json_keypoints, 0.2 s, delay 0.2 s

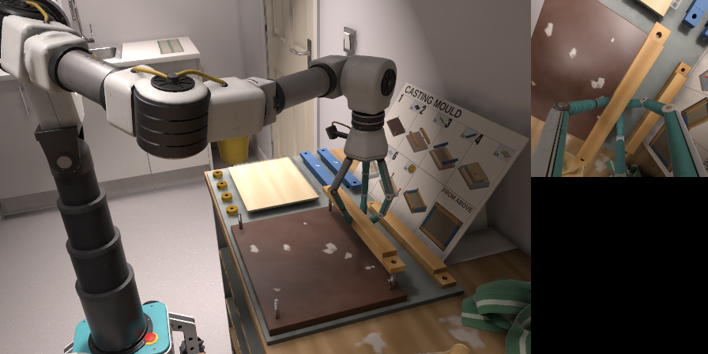R 606 -404 949, 0 1 -100, 100 0 0, 31, tips 0 -28 199, 16 11 199, -15 11 199. Base. Camera 236 -1099 1459, 21 86 -47, 96 -27 -6
{"arm": {"points": [606.2, -404.1, 1068.9, 580.3, -403.6, 949.0, 631.1, -403.4, 948.8], "thumb": [0.0, -27.6, 199.3], "index": [16.0, 11.3, 198.6], "middle": [-14.8, 10.7, 198.8]}, "base": [0.0, 0.0, 0.000]}

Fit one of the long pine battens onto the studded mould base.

{"arm": {"points": [606.3, -403.9, 1055.0, 587.8, -403.4, 935.0, 623.5, -403.3, 934.9], "thumb": [0.0, -18.3, 196.9], "index": [15.0, 6.4, 197.9], "middle": [-12.3, 3.3, 197.3]}, "base": [0.0, -0.1, 0.000]}
